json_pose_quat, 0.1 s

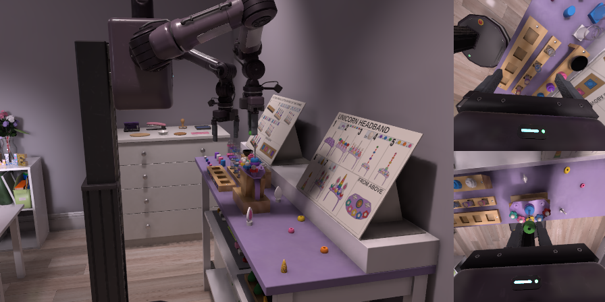R 408 -53 273, 0 -1 -100, 1 -100 1, 29. L 383 305 183, 0 0 -100, 87 50 0, 110. Base. Camera 57 -1337 514, 19 95 -23, 98 -20 -1
{"right": {"position": [0.408, -0.053, 0.273], "rotation": [0.003, 1.000, 0.006, 0.000], "gripper": 0.029}, "left": {"position": [0.383, 0.305, 0.183], "rotation": [0.002, 0.499, 0.866, -0.002], "gripper": 0.110}, "base": [0.000, 0.000, 0.000]}

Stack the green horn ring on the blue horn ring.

{"right": {"position": [0.410, -0.053, 0.268], "gripper": 0.000}}
